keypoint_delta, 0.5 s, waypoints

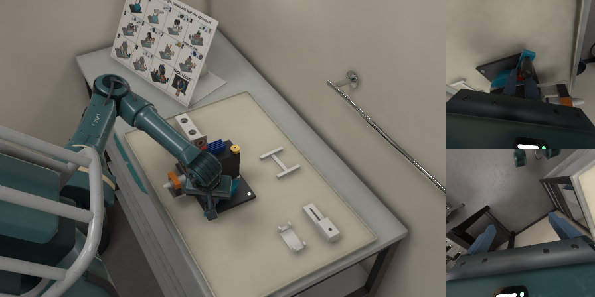R 50 768 200, 0 100 0, -6 0 100, 110. L -31 1023 798, 4 94 34, -99 0 12, 17. Base. Camera 1935, 0 72 69, 100 0 0

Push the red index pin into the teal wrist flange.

R500500500 L499500500488500501512500499
